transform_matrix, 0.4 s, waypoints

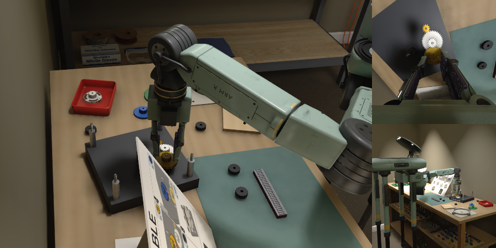R 705 9 86, 0 0 -100, -97 26 0, 30. Base. Camera 880 662 703, -24 -74 -63, -96 25 7
matrix: -0.258 -0.966 -0.001 0.705 -0.966 0.258 -0.003 0.009 0.003 0.000 -1.000 0.086; gripper: 0.030
base: 0.000 0.000 0.000

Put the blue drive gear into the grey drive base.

matrix: -0.437 -0.900 -0.001 0.707 -0.900 0.437 -0.005 -0.054 0.005 -0.001 -1.000 0.134
